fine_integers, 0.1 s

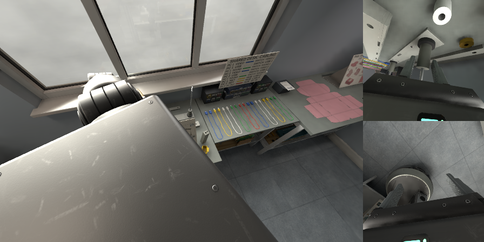R 59 -401 654, 0 0 -100, -71 -71 1, 110. L 183 641 818, 67 12 -73, -18 98 0, 42. Base. Head 55 57. Camera 91 58 1609, 32 45 -84, 82 -58 0
5937,-40105,65371,28984,-11998,-49,11000,18277,64081,81781,-2135,23844,846,4189,0,0,0,9575,9879

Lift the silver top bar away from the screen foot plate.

5936,-40125,65360,28987,-11999,-48,11000,16757,63824,83478,-2146,23967,835,4189,-1,0,-3,9567,9876
